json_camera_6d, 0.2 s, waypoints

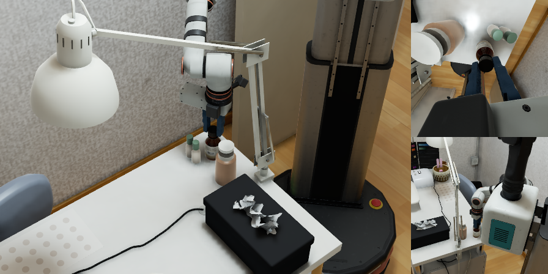R 33 -18 1779, 0 71 70, -90 -30 30, 26. Camera 1348, 0 -71 -71
{"arm": {"position": [0.033, -0.018, 1.779], "rotation": [-0.430, 0.636, -0.641, -0.903, -0.304, 0.304], "gripper": 0.026}}

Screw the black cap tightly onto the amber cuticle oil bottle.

{"arm": {"position": [0.033, -0.018, 1.779], "rotation": [-0.430, 0.641, -0.636, -0.903, -0.302, 0.306], "gripper": 0.041}}
